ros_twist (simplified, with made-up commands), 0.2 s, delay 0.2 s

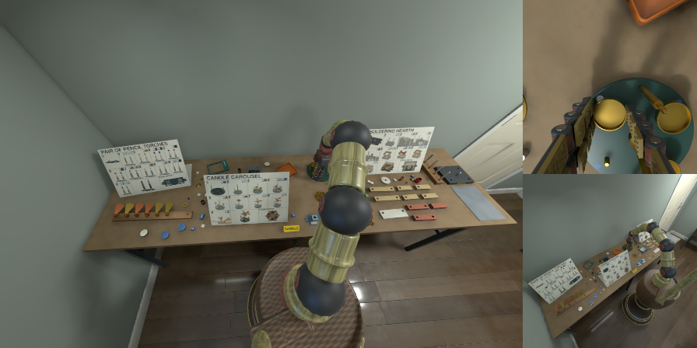R 571 -429 38, 0 1 -100, 97 -25 0, 40. Base. Camera 49 159 938, 57 -22 -79, -36 -93 0

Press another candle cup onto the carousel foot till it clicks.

twist: {linear: {x: -0.002, y: 0.000, z: 0.001}, angular: {x: 0.00, y: 0.00, z: 0.00}}
gripper: {position: 0.052}
cmd_vel: {linear: {x: 0.000, y: 0.000}, angular: {z: 0.00}}
